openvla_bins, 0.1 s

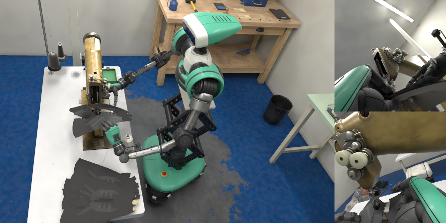R -345 -57 1593, -12 91 -40, -93 -24 -27, 59, tips 15 -2 125, 15 100 125, 6 43 74, -10 40 66, -21 39 60. L -328 60 1534, -62 -51 59, -7 79 61, 0, tips 15 -37 126, 22 -52 126, 3 -50 126, -12 -47 122, -27 -49 110. Base. Camera 1367, 16 -69 -71

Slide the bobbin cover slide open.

126 129 128 135 139 131 116 128 131 128 128 127 128 128 128 128 128 128 128 128 128 128 128 128 128 128 128 128 0 128 128 128 128 128 128 128 128 128 128 128 128 128 128 128 128 128 128
